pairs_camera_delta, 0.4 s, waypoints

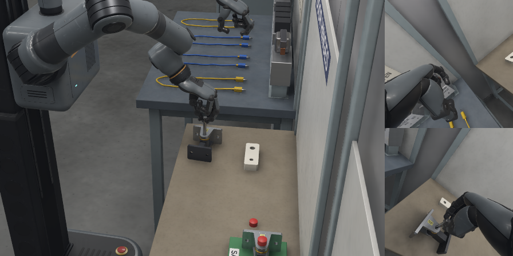R 35 -34 1624, 4 87 49, 98 6 -19, 6, tips 17 36 123, 25 59 124, 6 58 125, -14 43 57. L 138 -305 1802, 1 85 53, -98 -10 18, 21, tips 17 -20 108, 26 -72 109, 6 -44 75, -13 -41 66. Base. Camera 946, 0 -85 -53

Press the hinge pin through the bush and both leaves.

R: position x=+0 y=+9 z=+6 rotation rx=+0.5 ry=+0.0 rz=+0.0 grip=-6 thumb thumb_x=+1 thumb_y=+8 thumb_z=-2 index index_x=+0 index_y=-5 index_z=-2 middle middle_x=+0 middle_y=-4 middle_z=-2 ring ring_x=+0 ring_y=+0 ring_z=+0 | L: position x=+0 y=+1 z=+0 grip=-1 thumb thumb_x=+0 thumb_y=+0 thumb_z=+0 index index_x=+0 index_y=+1 index_z=+0 middle middle_x=+0 middle_y=+0 middle_z=+0 ring ring_x=+0 ring_y=+0 ring_z=+0 | base forward=+0 left=+0 turn_left=+0.0
